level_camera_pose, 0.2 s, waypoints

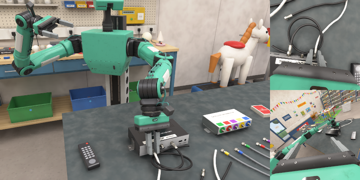R -331 114 955, 94 19 -29, -34 31 -89, 110. L 68 454 539, 7 93 -36, -93 -7 -36, 16. Camera 492, 1 40 92, 100 -1 0
R417528489594519471466531411110 L517613385507593464407493464016

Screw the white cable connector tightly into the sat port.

L516613384534588468409523465016
